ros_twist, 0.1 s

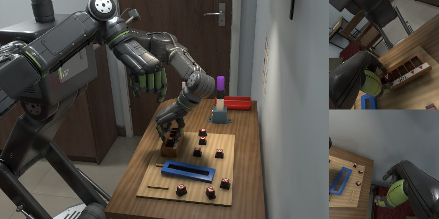R 486 -226 301, 0 0 -100, 99 -16 0, 30, tips 15 14 124, 15 75 125, 6 44 75, -10 40 66, -21 39 60. L 450 -20 60, 1 0 -100, 99 16 1, 18, tips 15 -24 124, 15 -70 125, 7 -44 66, -10 -42 58, -21 -40 53. Base. Camera 807 -883 625, -35 82 -44, 93 37 -5

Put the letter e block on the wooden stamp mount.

right_twist: {linear: {x: 0.118, y: 0.023, z: -0.173}, angular: {x: -0.06, y: -0.01, z: -0.59}}
right_gripper: {position: 0.021}
right_thumb: {thumb_x: 0.000, thumb_y: 0.022, thumb_z: 0.000}
right_index: {index_x: 0.000, index_y: -0.023, index_z: 0.001}
right_middle: {middle_x: 0.000, middle_y: 0.000, middle_z: 0.000}
right_ring: {ring_x: 0.000, ring_y: 0.000, ring_z: 0.000}
right_little: {little_x: 0.000, little_y: 0.000, little_z: 0.000}
left_twist: {linear: {x: -0.002, y: 0.009, z: 0.065}, angular: {x: 0.00, y: 0.00, z: 0.09}}
left_gripper: {position: 0.020}
left_thumb: {thumb_x: 0.000, thumb_y: 0.000, thumb_z: 0.000}
left_index: {index_x: 0.000, index_y: 0.000, index_z: 0.000}
left_middle: {middle_x: 0.000, middle_y: 0.000, middle_z: 0.000}
left_ring: {ring_x: 0.001, ring_y: 0.021, ring_z: 0.021}
left_little: {little_x: 0.000, little_y: 0.000, little_z: 0.000}
cmd_vel: {linear: {x: 0.000, y: 0.000}, angular: {z: 0.00}}
